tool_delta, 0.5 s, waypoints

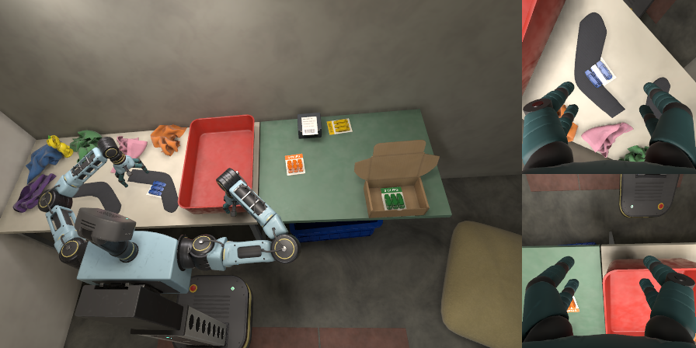R -254 1175 548, 0 100 0, -100 0 3, 93, tips 19 -55 131, 19 54 131, -19 54 131, -19 -54 131. L -762 1181 742, 0 100 -1, -80 -1 -60, 93, tips 18 54 131, 19 -55 131, -19 -54 131, -19 54 131. Base. Camera 1390, -13 85 51, 99 15 0

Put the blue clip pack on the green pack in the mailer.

R500500500500500500501t500500500i500500500m500500500r500500500 L476464557501499449501t500501500i500500500m500499500r500500500
